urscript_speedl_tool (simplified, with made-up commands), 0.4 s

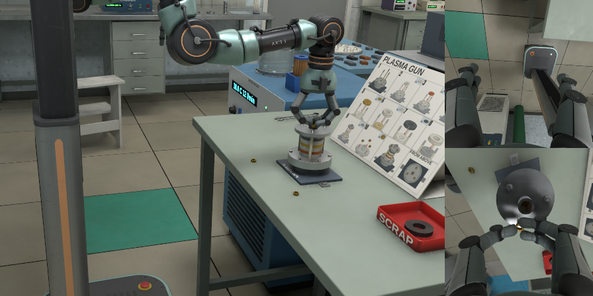R 244 413 1209, 0 100 0, 99 0 12, 2, tips 0 -11 129, 12 8 130, -12 9 131. L -161 329 1729, 0 100 0, 33 0 -94, 126, tips 0 75 145, 12 -74 147, -12 -74 147. Base. Camera 554, 2 37 93, 100 -4 0

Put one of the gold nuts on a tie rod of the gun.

right: speedl(in_tool([0.001, 0.000, 0.018, 0.00, 0.00, 0.00]), a=5)
right: rq_move(255)
right: set_thumb([0.000, 0.000, 0.000])
right: set_index([0.000, 0.000, 0.000])
right: set_middle([0.000, 0.000, 0.000])
left: speedl(in_tool([-0.001, 0.000, 0.000, 0.00, 0.00, 0.00]), a=5)
left: rq_move(0)
left: set_thumb([0.000, 0.000, 0.000])
left: set_index([0.000, 0.000, 0.000])
left: set_middle([0.000, 0.000, 0.000])
set_base([0.000, 0.000, 0.000])
